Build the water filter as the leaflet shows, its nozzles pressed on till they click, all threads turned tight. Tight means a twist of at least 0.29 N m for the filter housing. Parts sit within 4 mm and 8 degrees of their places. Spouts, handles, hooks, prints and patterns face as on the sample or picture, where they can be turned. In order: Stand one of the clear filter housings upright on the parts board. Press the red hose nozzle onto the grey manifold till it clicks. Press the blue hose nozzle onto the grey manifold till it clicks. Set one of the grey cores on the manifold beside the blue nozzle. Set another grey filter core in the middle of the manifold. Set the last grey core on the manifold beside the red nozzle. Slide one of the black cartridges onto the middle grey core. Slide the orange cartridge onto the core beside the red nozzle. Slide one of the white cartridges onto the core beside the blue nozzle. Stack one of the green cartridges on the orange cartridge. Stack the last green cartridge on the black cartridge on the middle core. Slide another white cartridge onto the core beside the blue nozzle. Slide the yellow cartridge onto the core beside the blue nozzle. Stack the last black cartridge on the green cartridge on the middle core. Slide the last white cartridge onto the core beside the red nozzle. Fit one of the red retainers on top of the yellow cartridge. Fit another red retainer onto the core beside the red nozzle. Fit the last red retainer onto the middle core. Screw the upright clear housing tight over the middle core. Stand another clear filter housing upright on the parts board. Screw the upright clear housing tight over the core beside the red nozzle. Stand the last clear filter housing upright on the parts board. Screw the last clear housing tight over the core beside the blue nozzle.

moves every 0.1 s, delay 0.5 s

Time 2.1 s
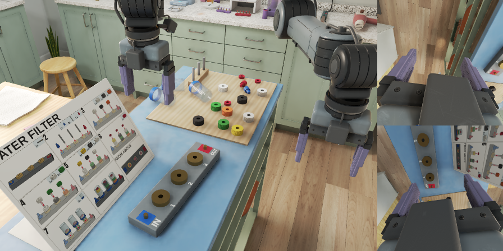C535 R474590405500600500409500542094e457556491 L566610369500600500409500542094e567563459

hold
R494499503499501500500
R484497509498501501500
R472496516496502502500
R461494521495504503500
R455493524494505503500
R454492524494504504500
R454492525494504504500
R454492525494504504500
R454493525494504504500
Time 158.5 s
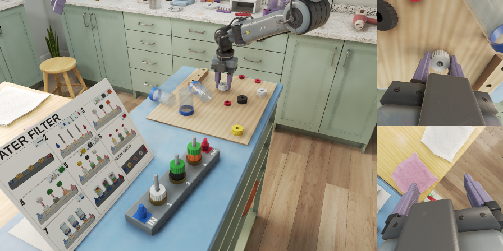C535 R378574534456588480457500590094e474565581 L531652535500600500409500542038e578561467

L482492451
L482493450
L482493449
L481492449e509500527
L481492448e500504531
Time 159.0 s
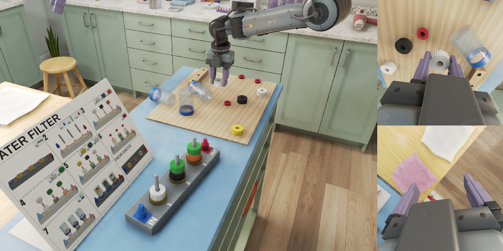C535 R378574534456588480457500590094e474565581 L523641513500600500409500542038e590555460

L481492447499499500500e492508536
L483492450e483511537
L482492449e474513531
L482492448e467513525
L482492449e461513517
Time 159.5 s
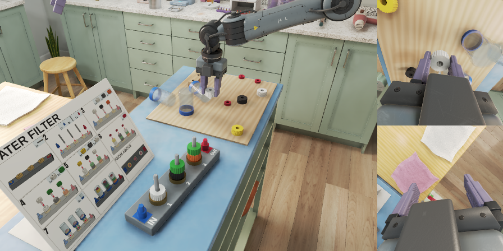C535 R378574534456588480457500590094e474565581 L513636485500600500409500542038e598554475

L482492450
L482491450
L482491450
L482491450
L482491450
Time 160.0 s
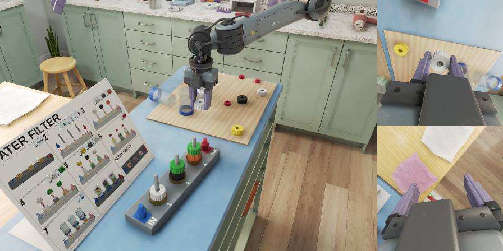C535 R378574534456588480457500590094e474565581 L503632458500600501409500541038e582561492

L482491450
L482492450
L482492450
L483491450
L483491450
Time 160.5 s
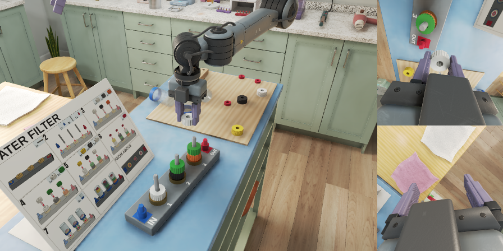C535 R378574534456588480457500590094e474565581 L495628434500600500409500541038e563564490

L482492450
L482495451
L484499455
L489510470
L495519486
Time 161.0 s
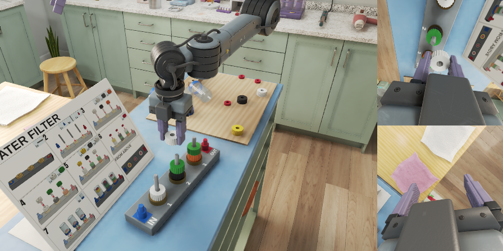C535 R378574534456588480457500590094e474565581 L484623403501600500409500541038e543562466

L500516498
L501506500
L500502500
hold
L500500501
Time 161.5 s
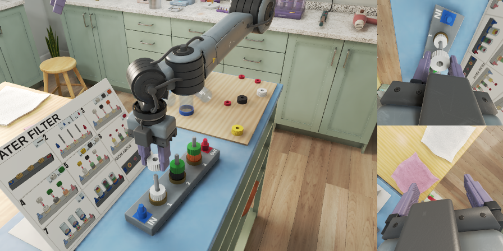C535 R378574534456588480457500590094e474565581 L477626384501600500409500541038e536554447

hold
hold
hold
L499502500
L498504500
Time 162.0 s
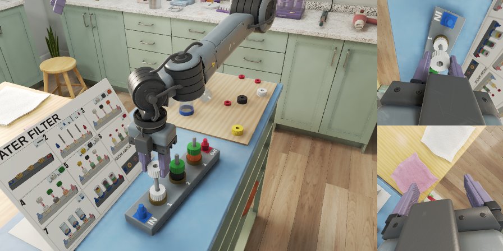C535 R378574534456588480457500590094e474565581 L477628384500600500409500541038e536553446

L498506500
L499509500
L500515500
L500520500
L500523501
L500522500
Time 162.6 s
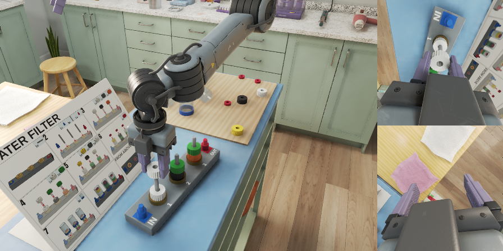C535 R378574534456588480457500590094e474565581 L476629384500600500409500541038e536553446

L501517500
L501510500
L501505500
hold
hold
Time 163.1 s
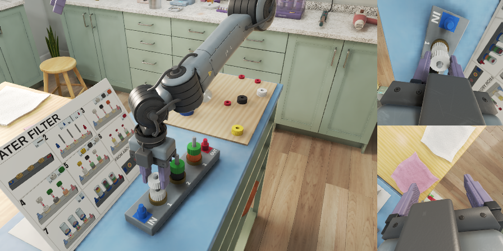C535 R378574534456588480457500590094e474565581 L476640384501600500409500541038e534551442

L500500500500500500517
hold
hold
hold
hold
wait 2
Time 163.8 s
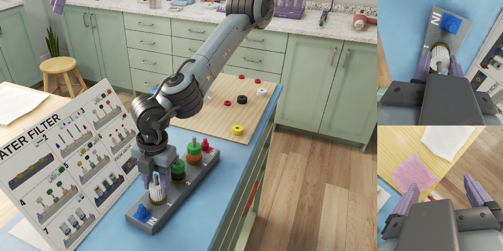C535 R378574534456588480457500590094e474565581 L477643384500600500409500541038e533550441

hold
L500489502e506503502
L502477505
L512471515501500500500
L521472528
L530482537500500500500
L534492542
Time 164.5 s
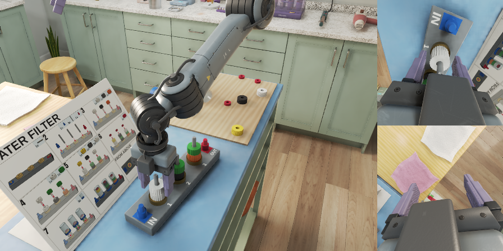C535 R378574534456588480457500590094e474565581 L477642384500600500409500541055e534551442

L535497544
L535497544
L534497543
L534498543
L534498544
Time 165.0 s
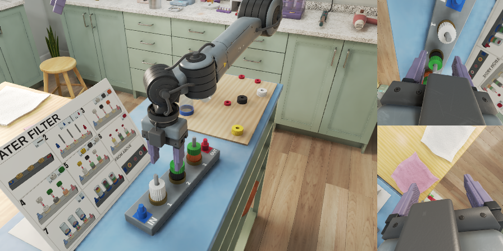C535 R378574534456588480457500590094e474565581 L486630397500600500409500541055e547562463

L534498544
L533498543
L533497543
L533497543
L533499543
